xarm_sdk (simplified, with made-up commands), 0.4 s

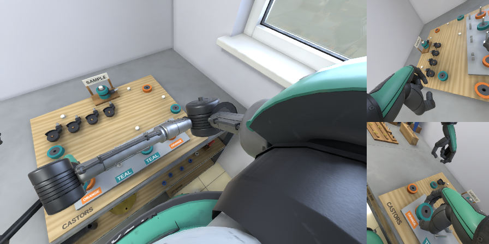R 329 137 114, 0 1 -100, 90 44 1, 43, tips 15 16 124, 24 74 126, 6 74 126, -10 41 60, -21 40 54. L 518 287 155, -1 -1 -100, -64 77 0, 12, tips 17 -28 107, 17 -66 108, 7 -44 74, -10 -40 66, -22 -39 59. Base. Camera 95 -44 554, 45 -37 -81, -58 -82 5
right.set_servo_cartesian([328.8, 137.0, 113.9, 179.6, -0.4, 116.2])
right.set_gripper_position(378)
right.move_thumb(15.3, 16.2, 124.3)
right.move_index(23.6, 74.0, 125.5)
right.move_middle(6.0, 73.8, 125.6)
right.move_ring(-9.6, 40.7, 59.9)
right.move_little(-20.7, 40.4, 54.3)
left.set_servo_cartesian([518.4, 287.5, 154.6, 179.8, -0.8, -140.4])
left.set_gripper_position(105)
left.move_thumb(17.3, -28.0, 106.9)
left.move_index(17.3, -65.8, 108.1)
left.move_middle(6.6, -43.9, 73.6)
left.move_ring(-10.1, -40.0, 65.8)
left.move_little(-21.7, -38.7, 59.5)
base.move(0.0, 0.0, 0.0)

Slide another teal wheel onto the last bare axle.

right.set_servo_cartesian([353.4, 49.1, 116.8, 179.9, -0.3, 116.2])
right.set_gripper_position(248)
right.move_thumb(15.9, 34.1, 120.7)
right.move_index(22.5, 65.2, 124.1)
right.move_middle(5.9, 64.0, 123.0)
right.move_ring(-9.6, 41.7, 56.9)
right.move_little(-20.7, 40.4, 52.3)
left.set_servo_cartesian([518.5, 287.6, 154.9, 179.7, -0.8, -140.4])
left.set_gripper_position(104)
left.move_thumb(17.3, -27.5, 106.7)
left.move_index(17.9, -66.0, 108.0)
left.move_middle(6.6, -43.5, 73.4)
left.move_ring(-10.2, -40.5, 65.5)
left.move_little(-21.5, -38.7, 59.4)
base.move(-0.1, 0.1, 0.0)
